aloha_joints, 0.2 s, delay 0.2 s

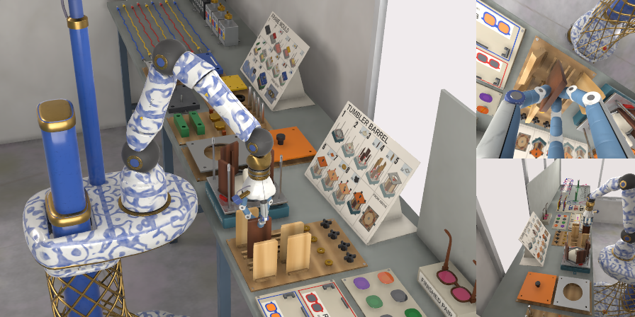R joints 31 13 -15 117 5 50 -139, 329 -271 164, 1 0 -100, 0 100 0, 10, tips 0 -16 147, 9 7 145, -9 7 145. Torso joints 540. Base. Camera -224 -1748 1349, 27 80 -53, 95 -32 0
[0.549, 0.224, -0.270, 2.050, 0.082, 0.868, -2.434, 0.07, 0.000, -0.016, 0.147, 0.009, 0.007, 0.145, -0.009, 0.007, 0.145, 0.540, 0.000, 0.000, 0.000]

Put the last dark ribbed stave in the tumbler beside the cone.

[0.447, 0.060, -0.212, 1.967, 0.013, 1.110, -2.318, 0.00, 0.000, -0.002, 0.140, -0.001, -0.004, 0.137, 0.002, -0.005, 0.137, 0.540, 0.000, 0.000, 0.000]
